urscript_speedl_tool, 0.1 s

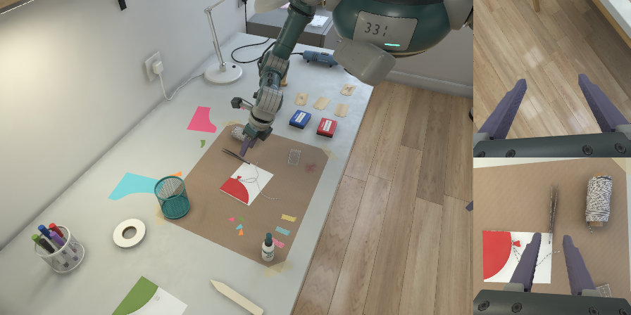R 2 688 684, -26 94 20, 62 0 79, 33. L 514 592 350, -46 85 -26, -56 -5 83, 80. Camera 1533, -3 73 68, 100 4 0

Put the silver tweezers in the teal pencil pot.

speedl(in_tool([-0.005, 0.003, 0.041, 0.00, 0.00, 0.00]), a=5) # right
rq_move(150) # right
speedl(in_tool([0.000, 0.000, 0.000, 0.00, 0.00, 0.00]), a=5) # left
rq_move(0) # left
